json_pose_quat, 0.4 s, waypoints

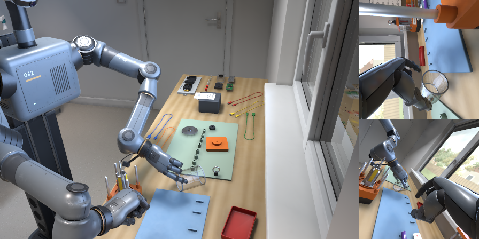R 694 -183 178, 4 49 -87, 8 86 50, 18, tips 17 23 123, 26 70 125, 6 44 75, -13 40 67. L 630 112 85, 42 66 -62, -88 46 -10, 58, tips 16 4 124, 28 -96 125, 6 -44 75, -13 -40 67. Base. Camera 1133 -595 797, -50 71 -49, 83 56 -3
{"right": {"position": [0.694, -0.183, 0.178], "rotation": [0.008, 0.045, 0.965, 0.257], "gripper": 0.018, "thumb": [0.017, 0.023, 0.123], "index": [0.026, 0.070, 0.125], "middle": [0.006, 0.044, 0.075], "ring": [-0.013, 0.040, 0.067]}, "left": {"position": [0.630, 0.112, 0.085], "rotation": [0.393, -0.487, 0.758, 0.184], "gripper": 0.058, "thumb": [0.016, 0.004, 0.124], "index": [0.028, -0.096, 0.125], "middle": [0.006, -0.044, 0.075], "ring": [-0.013, -0.040, 0.067]}, "base": [0.000, 0.000, 0.000]}

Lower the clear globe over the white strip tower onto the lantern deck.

{"right": {"middle": [0.006, 0.044, 0.076]}, "left": {"position": [0.626, 0.118, 0.055], "rotation": [0.403, -0.465, 0.769, 0.174], "thumb": [0.017, 0.004, 0.124], "middle": [0.006, -0.044, 0.074]}}
